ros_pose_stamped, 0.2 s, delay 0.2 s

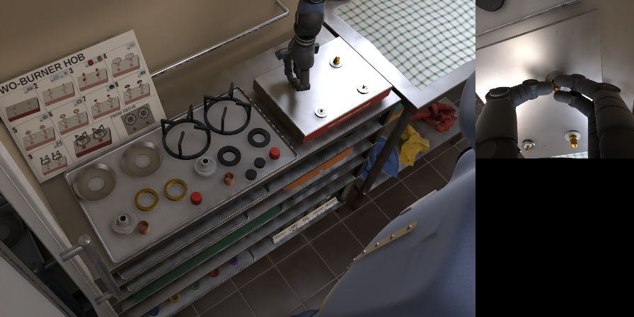R 680 -424 82, 0 0 -100, 86 -51 0, 0, tips 0 -14 158, 15 8 159, -15 9 159. Base. Camera 143 457 1229, 34 -40 -85, -71 -70 4
pose: {position: {x: 0.6798, y: -0.4239, z: 0.0816}, orientation: {x: 0.869, y: 0.496, z: -0.001, w: 0.001}}
gripper: {position: 0.0003}
thumb: {thumb_x: 0.0000, thumb_y: -0.0140, thumb_z: 0.1581}
index: {index_x: 0.0152, index_y: 0.0084, index_z: 0.1589}
middle: {middle_x: -0.0152, middle_y: 0.0092, middle_z: 0.1590}
base: {forward: 0.0000, left: 0.0000, turn_left: 0.000}

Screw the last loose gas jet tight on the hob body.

pose: {position: {x: 0.6805, y: -0.4240, z: 0.0809}, orientation: {x: 0.844, y: 0.536, z: 0.002, w: 0.000}}
gripper: {position: 0.0058}
thumb: {thumb_x: 0.0000, thumb_y: -0.0175, thumb_z: 0.1582}
index: {index_x: 0.0152, index_y: 0.0120, index_z: 0.1590}
middle: {middle_x: -0.0152, middle_y: 0.0127, middle_z: 0.1590}
base: {forward: 0.0000, left: 0.0001, turn_left: 0.000}
